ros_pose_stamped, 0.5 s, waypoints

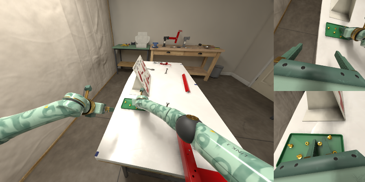R 755 -10 20, 77 10 -64, 13 -99 1, 19. L 551 197 147, 66 -14 -74, -20 -98 1, 110. Base. Head 0 35. Camera 179 0 530, 82 0 -57, 0 -100 0
right_pose: {position: {x: 0.7551, y: -0.0099, z: 0.0201}, orientation: {x: -0.902, y: -0.061, z: -0.426, w: 0.024}}
right_gripper: {position: 0.0189}
left_pose: {position: {x: 0.5513, y: 0.1974, z: 0.1473}, orientation: {x: 0.929, y: -0.092, z: 0.357, w: 0.042}}
left_gripper: {position: 0.1100}
base: {forward: 0.0000, left: 0.0000, turn_left: 0.000}
head: {pan: 0.001, tilt: 0.612}

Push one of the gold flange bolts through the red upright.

right_pose: {position: {x: 0.7568, y: -0.0104, z: 0.0268}, orientation: {x: -0.903, y: -0.059, z: -0.426, w: 0.019}}
left_pose: {position: {x: 0.5504, y: 0.1977, z: 0.1475}, orientation: {x: 0.929, y: -0.092, z: 0.357, w: 0.042}}
base: {forward: 0.0002, left: 0.0001, turn_left: 0.000}
head: {pan: -0.003, tilt: 0.620}
